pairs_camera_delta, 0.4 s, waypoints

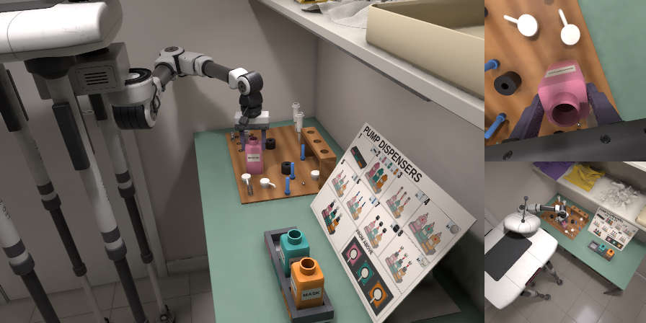R 39 -52 1238, 7 85 52, -99 2 10, 58. Base. Camera 703, -6 -85 -52

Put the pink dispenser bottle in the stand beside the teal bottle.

position x=-1 y=-13 z=-11 rotation rx=+0.1 ry=+0.0 rz=+0.0 grip=-10 | base forward=+0 left=+0 turn_left=+0.0
